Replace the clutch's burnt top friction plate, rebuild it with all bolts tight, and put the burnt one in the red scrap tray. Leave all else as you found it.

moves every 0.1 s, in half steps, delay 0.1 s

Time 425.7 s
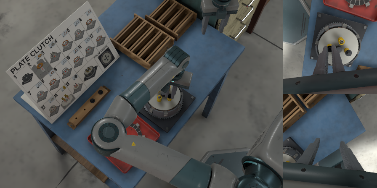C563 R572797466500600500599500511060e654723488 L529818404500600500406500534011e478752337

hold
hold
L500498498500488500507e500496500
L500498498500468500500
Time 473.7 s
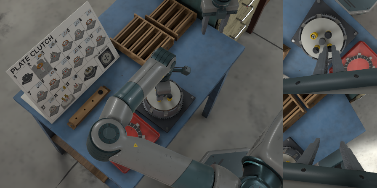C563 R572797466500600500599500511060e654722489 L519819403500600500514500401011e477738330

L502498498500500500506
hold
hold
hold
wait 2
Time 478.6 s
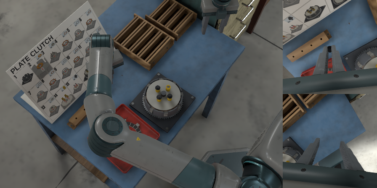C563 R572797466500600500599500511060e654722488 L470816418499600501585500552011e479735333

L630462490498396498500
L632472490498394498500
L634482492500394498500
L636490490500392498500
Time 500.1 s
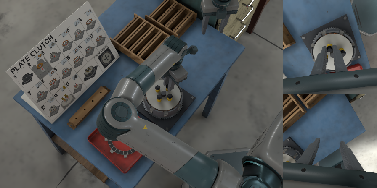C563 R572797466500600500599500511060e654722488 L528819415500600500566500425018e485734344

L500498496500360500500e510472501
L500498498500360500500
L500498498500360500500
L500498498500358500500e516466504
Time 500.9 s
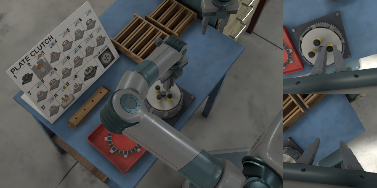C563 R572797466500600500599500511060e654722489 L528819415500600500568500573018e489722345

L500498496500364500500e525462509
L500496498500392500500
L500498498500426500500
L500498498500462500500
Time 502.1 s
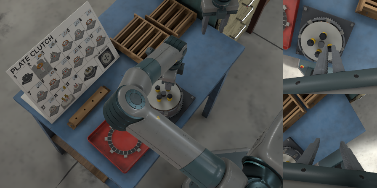C563 R572797466500600500599500511060e654722488 L528818415500600500531500595011e491719345

L500498498500634500497
L500498498500634500497
L500498498500634498497
L500498498500632498500e484534496
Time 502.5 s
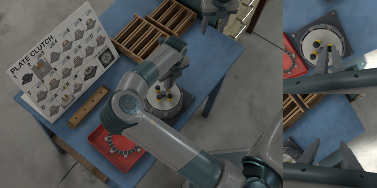C563 R572797466500600500599500511060e654722489 L528818415499600500589501545011e488725345

L500498498500632498497
L500498498500632500497
L502498498500634500497
L502498498500634500497e490528499
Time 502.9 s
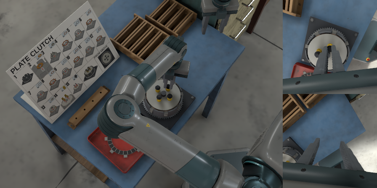C563 R572797466500600500599500511060e654722489 L528818415500600500598500479011e486730344

L502498498500634498497
L502498498500632498497
L502498496500632498500e492526499
L500498496500632498500
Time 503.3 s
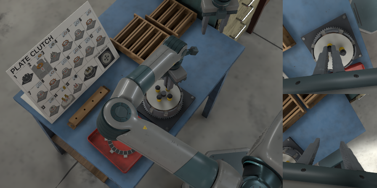C563 R572797466500600500599500511060e654722489 L528818415500600500545500411011e484735344

L502498496500634500497
L502498496500634500497
L502498496500634500497e496522501
L500498498500634498500
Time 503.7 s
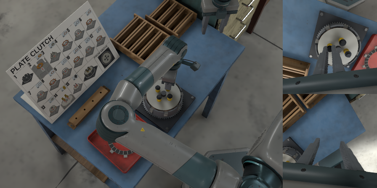C563 R572797466500600500599500511060e654722489 L528819415500600500469500405011e483739344

L500498496500632498497
L500498496500632500500e496518500
L500498496500632500500
L500498496500634500497
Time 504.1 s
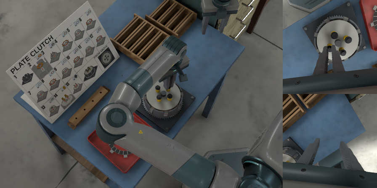C563 R572797466500600500599500511060e654722488 L528819415500600500411500455011e482743344

L500498498500626500497
L500498496500590500500
L500498496500548500497
hold
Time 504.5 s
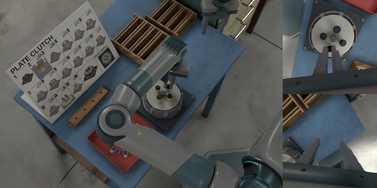C563 R572797466500600500599500511060e654723488 L528819415500600500403500525011e482745344

hold
hold
L500498496500486500510
L500498496500466500507
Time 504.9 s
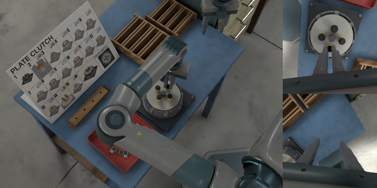C563 R572797466500600500599500511060e654722488 L528819415500600500405500532011e482746344

L500498496500428500500e504488502
L500498498500396500500
L500498500500372500500
L500498498500362500500e504480500
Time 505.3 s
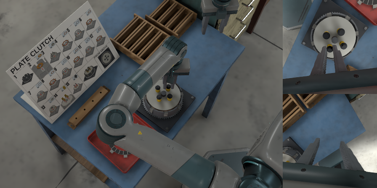C563 R572797466500600500599500511060e654723488 L528819415500600500401500489018e482744344

L500498498500360500500
L500498498500358500500
L502500496500360500500
L500498498500360500500e504482500
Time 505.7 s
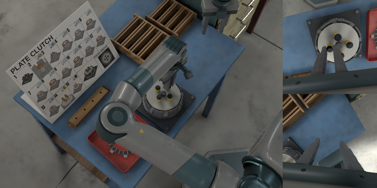C563 R572797466500600500599500511060e654722488 L528819415500600499441500419018e483741344

L500498498500360500500
L500498498500358500500
L500498496500358500500e506480501
L500498498502360500500
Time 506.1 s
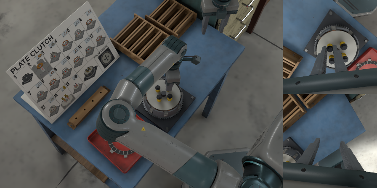C563 R572797466500600500599500511060e654722489 L528819415500600499520499402018e483737344

L500498498502360500500
L502498498502360500500e510472501
L500498496500360500500
L500498496500360500500
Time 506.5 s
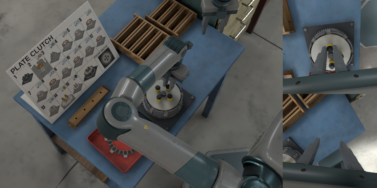C563 R572797466500600500599500511060e654722489 L528819415500600500586500449018e485733344

L500498498500358500500
L500498498500358500500e512472503
L500498498500358500500
L500496498500360500500
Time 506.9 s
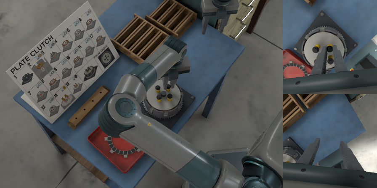C563 R572797466500600500599500511060e654722488 L528819415500600500596500529018e487728344

L500498498500360500500e519464506
L500498498500360500500
L500498498500360500500
L500498496500364500500
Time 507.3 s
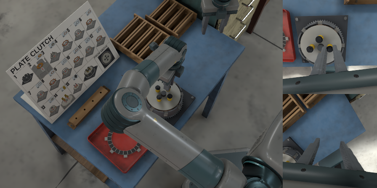C563 R572797466500600500599500511060e654723488 L528819415500600500543500590018e490721345

L500498496500392502500
L500498496500426500500
L500496498500462500500
hold
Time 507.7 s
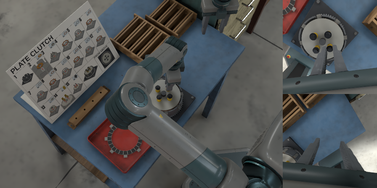C563 R572797466500600500599500511060e654722488 L528819415500600500484500599018e493716346

hold
hold
L500498498500500500482
hold
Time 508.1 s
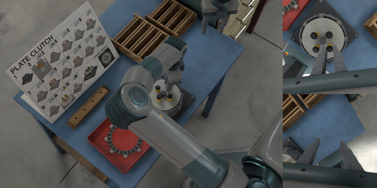C563 R572797466500600500599500511060e654722488 L528819415500600500480500598018e493715346

hold
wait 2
L500500498500508500500
L500502498500518500500
L500502498502536500500
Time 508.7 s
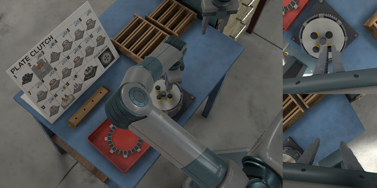C563 R572797466500600500599500511060e654723488 L528818415500600500481500598011e493716346

L500502496502556500500
L500502498500586500500
L500502498500610500500e482532498
L500502498500626500500
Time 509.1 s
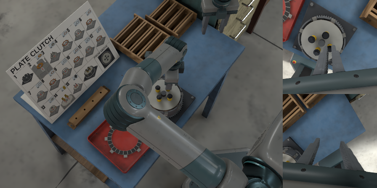C563 R572797466500600500599500511060e654723488 L528819415500600500510500599011e491718345

L500502496500632500500
L500502498500632500500
L500502498500632498500
L500502498500634498500e484536498
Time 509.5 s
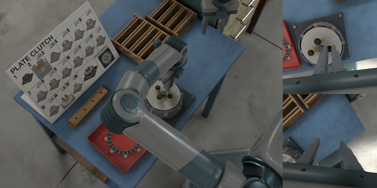C563 R572797466500600500599500511060e654722489 L528819415499600500575501566011e488724345

L500502498500634498500
L500502498500634500500
L500502498500632500500
L500502496500634498500
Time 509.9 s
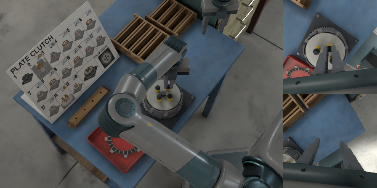C563 R572797466500600500599500511060e654722489 L528819415500600500600500504011e486729344

L500502496500634498500e490532499
L500502496500634498500
L500504496500632500500
L500506496500632500500e492530501
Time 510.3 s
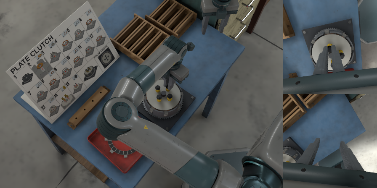C563 R572797466500600500599500511060e654723489 L528819415500600500567500425011e484734344

L500510496500634500500
L500514496500634500500
L500520496500634500500e494534503
L500524496498634500500e495534505
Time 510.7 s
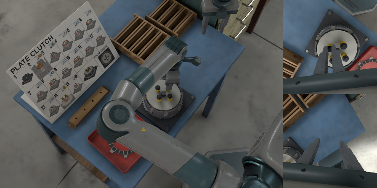C563 R572797466500600500599500511060e654722489 L528819415500600500495500400011e483738344

L500526496498634500500e495534505
L500526496498634500500e495536505
L500524496498632500500e496532503
L500524496498618500500
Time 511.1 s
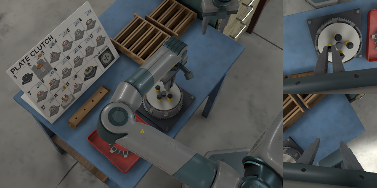C563 R572797466500600500599500511060e654722489 L528819415499600500427500432011e482741344

L500522496498596500500
L500522496500566500500
L500522496500540498500
L500522496500524498500
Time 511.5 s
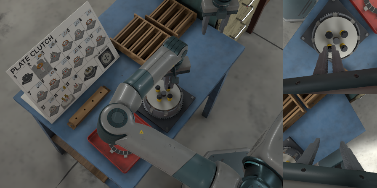C563 R572797466500600500599500511060e654723489 L528819415499600500401499484011e482744344

L500522496500518500500
L500522496500518500500
L500522496500518500500
L500522496498516500500
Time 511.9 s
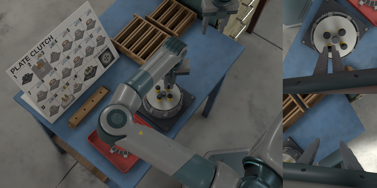C563 R572797466500600500599500511060e654723489 L528819415500600500400500495011e482744344

L500522496498516500500
L500522496500516500500
L500522496500516500500
L500522496500516500500
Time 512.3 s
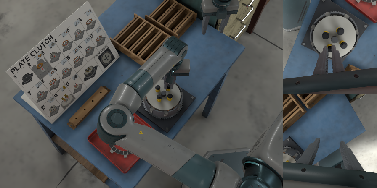C563 R572797466500600500599500511060e654723489 L528819415499600500400499504011e482745344

L500522496500516500500
L500522496500516500500
L500522496500516500500
L499522496498518500500
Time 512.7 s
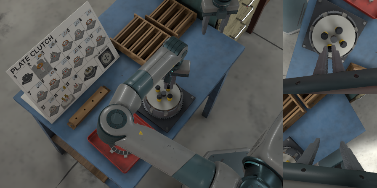C563 R572797466500600500599500511060e654723489 L528819415499600500401499511011e482745344

L499522496498518498500
L500522496500516500500
L500522496500518500500
L500522496500526500500
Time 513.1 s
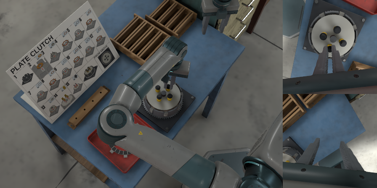C563 R572797466500600500599500511060e654723489 L528819415500600500402500520011e482745344

L500522496500532500500
L500522496500528500500
hold
hold
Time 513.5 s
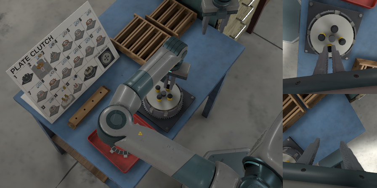C563 R572797466500600500599500511060e654723489 L528819415499600500406499533011e482746344

hold
hold
L499508496e500500500
L499498496500502500510e500492498
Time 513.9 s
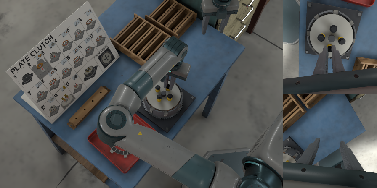C563 R572797466500600500599500511060e654723489 L528819415499600500407499536011e482746344

L500494496500502500507
hold
hold
L500496496500500500500
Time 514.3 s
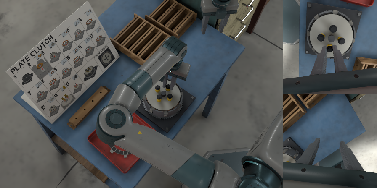C563 R572797466500600500599500511060e654723488 L528819415500600500407500537018e482745344

hold
hold
L500500498
hold
hold
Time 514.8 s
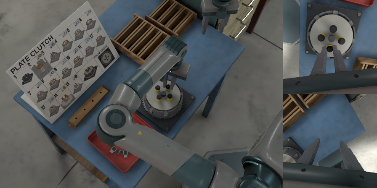C563 R572797466500600500599500511060e654722488 L528819415500600500407500536018e482744344

L500484498
L500468498500496500500
L498452498500474500500
L494448497500444500500
L491454495500410500500
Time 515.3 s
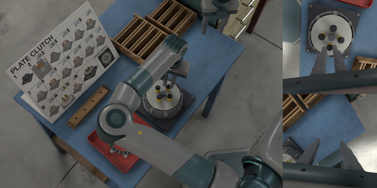C563 R572797466500600500599500511060e654722488 L528815415500600500406500533018e482742344

L489464495500384500500e505462491
L487476494500370500500e505462491
L486484496500364500500e505464491
L486488496500362500500e505470493
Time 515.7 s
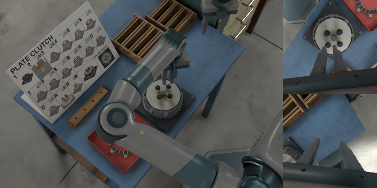C563 R572797466500600500599500511060e654723488 L526808414500600500404500473018e483735342

L486492496500362500500e505474493
L486496496500362500500e505476493
L486498496502362500500e505476493
L486500496500362500500e505474493
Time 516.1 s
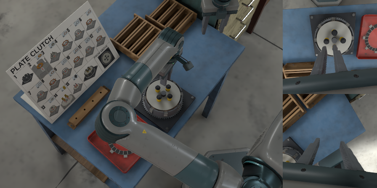C563 R572797466500600500599500511060e654723488 L524807414500600499453499411018e484730340

L488502497500362500500e507474495
L487504494500362500500e507476495
L488506497502362500500e507478495
L486508496502362500500e509476495
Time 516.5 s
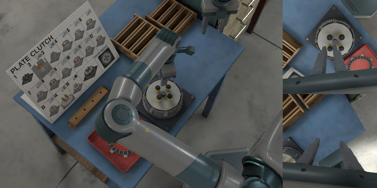C563 R572797466500600500599500511060e654722488 L521807414500600499533499406018e485725339

L486512496500362500500e508480499
L486518496500364500500e510478501
L489524495500368500500
L488530497500386500500
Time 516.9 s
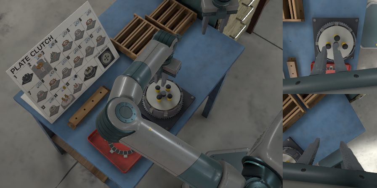C563 R572797466500600500599500511060e654722489 L519810414501600500591499459018e486721338

L493536495502410500500
L494540497502446500500
L499540496
L500526498
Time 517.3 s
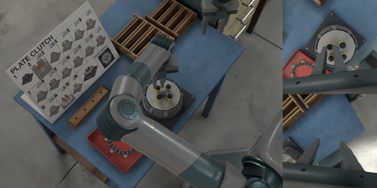C563 R572797466500600500599500511060e654722489 L518816414501600500599499516018e487720339

hold
L500502498500500500500
hold
hold
L500498496500500500482
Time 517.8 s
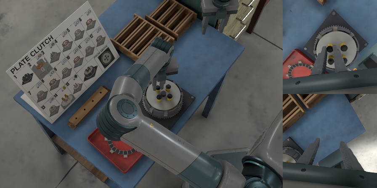C563 R572797466500600500599500511060e654722489 L517819414500600500598500519018e487721340

hold
hold
hold
L500498498500502500500
L500498498500508500500
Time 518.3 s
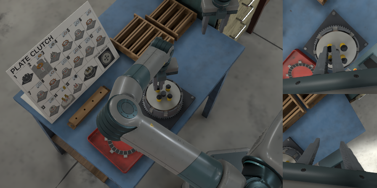C563 R572797466500600500599500511060e654722489 L517819414500600500598500519011e487721340

L500498498500518500500
L500498498500536500500
L500498498500556500500e496514501
L500502496500586500500
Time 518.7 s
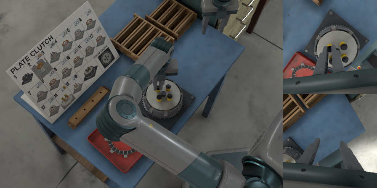C563 R572797466500600500599500511060e654722489 L517819414500600500600500505011e486722340

L500506496500608500500
L500510496500624500500e484538500
L500514496500630500500e486540502
L500518496500632500500e486542502
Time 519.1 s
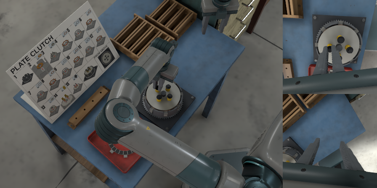C563 R572797466500600500599500511060e654722488 L517819414500600500584500446011e485726339

L500522496500632500500e486544500
L500524496500632498500e488542503
L500524496498632498500
L500524496498632500500
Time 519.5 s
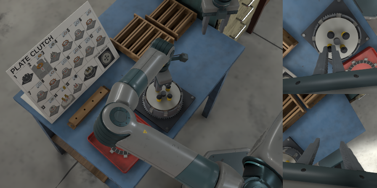C563 R572797466500600500599500511060e654722489 L517819414500600500522500402011e483731339

L500524496500632500500
L500522496500632500500e492538503
L500522496500630500500e492534501
L500522496498616500500e494530503
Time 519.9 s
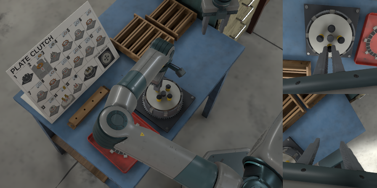C563 R572797466500600500599500511060e654722489 L517819414500600500447500415011e481735339

L500522496498596500500e494526501
L500522496498564500500
L500522496500540500500
L500522496500524500500
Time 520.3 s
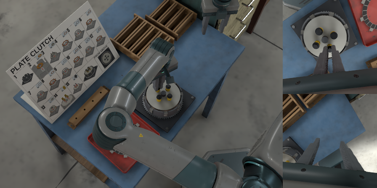C563 R572797466500600500599500511060e654723489 L517819414500600500412500452011e481737339

L500522496500518500500
L500522496498516500500
L500522496498516500500
L500522496498516500500
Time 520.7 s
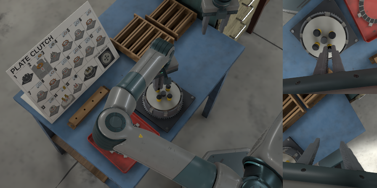C563 R572797466500600500599500511060e654723489 L517819414500600500408500462011e480738338

L500522496500516500500
L500522496500516500500
L500522496500516500500
L500522496498518500500
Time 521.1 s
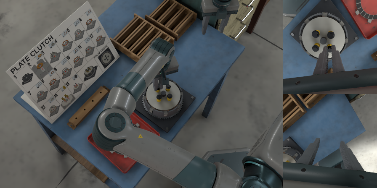C563 R572797466500600500599500511060e654723489 L517819414500600500405500470011e480739338

L500522496498518500500
L500522496498516500500
L500522496500516500500
L500522496500516500500
